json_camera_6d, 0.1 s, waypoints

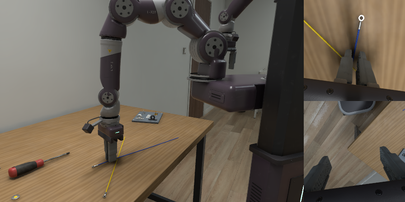R 340 -165 1020, -1 97 23, -94 7 -34, 94. L -146 199 757, -2 97 23, -63 -19 75, 13. Base. Camera 388, 1 -97 -23
{"right": {"position": [0.340, -0.165, 1.020], "rotation": [0.352, 0.220, -0.910, -0.936, 0.070, -0.345], "gripper": 0.094}, "left": {"position": [-0.146, 0.199, 0.757], "rotation": [-0.774, 0.131, -0.620, -0.633, -0.186, 0.751], "gripper": 0.013}, "base": [0.000, 0.000, 0.000]}

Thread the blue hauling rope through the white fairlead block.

{"right": {"position": [0.340, -0.165, 1.020], "rotation": [0.352, 0.220, -0.910, -0.936, 0.069, -0.345], "gripper": 0.094}, "left": {"position": [-0.147, 0.202, 0.757], "rotation": [-0.773, 0.130, -0.620, -0.634, -0.187, 0.751], "gripper": 0.013}, "base": [0.001, 0.000, -0.002]}
